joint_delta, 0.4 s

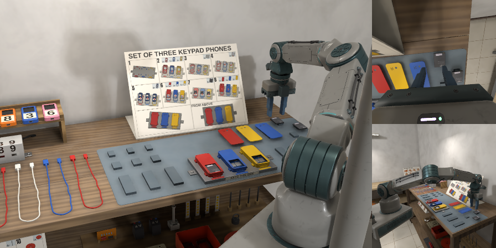R joints -99 -69 -119 64 -57 75 3, 443 -535 55, 0 0 -100, -50 -87 0, 41. Torso joints 530. Base. Camera -242 778 716, 58 -68 -44, -76 -65 2

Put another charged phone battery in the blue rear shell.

R481475494436494513466500 B500500500
